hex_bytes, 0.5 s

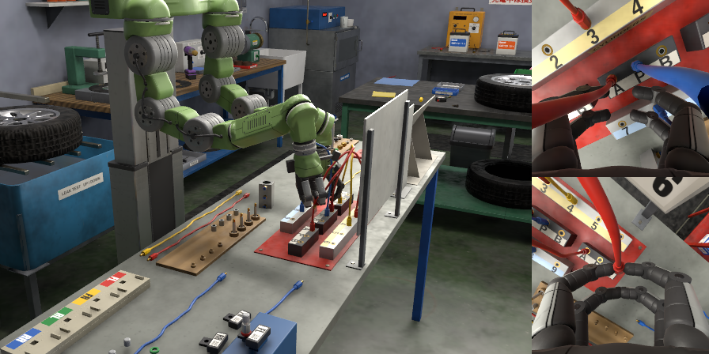R 127 563 1367, 16 99 4, 19 0 -98, 9, tips 18 -13 131, 18 12 131, -18 6 129, -18 -4 130. L 184 661 1619, 7 99 -11, -84 0 -54, 27, tips 19 22 131, 18 -21 130, -18 -21 130, -18 22 131. Base. Camera 720, 0 34 94, 100 -1 0

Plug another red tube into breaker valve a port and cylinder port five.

7FC7FF7FA7F67FF7FEFFF8008008008008008008008008008008008004579156AB7B38C99E4C877F47F87FF800800800800800800800800800800800800
